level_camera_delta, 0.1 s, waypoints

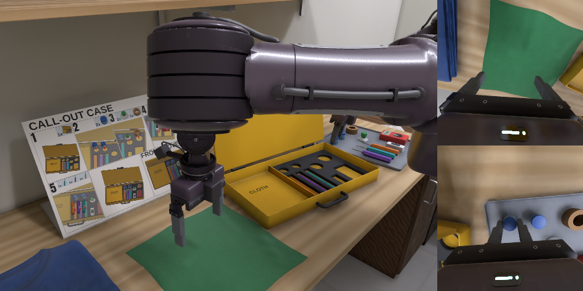R 450 556 1211, -11 99 10, 68 0 73, 29. L -38 459 575, 0 100 0, 59 0 80, 110. Base. Camera 1365, 0 44 90, 100 0 0

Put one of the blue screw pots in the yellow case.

R503484497501498500496 L499499500500500500500 B500500500
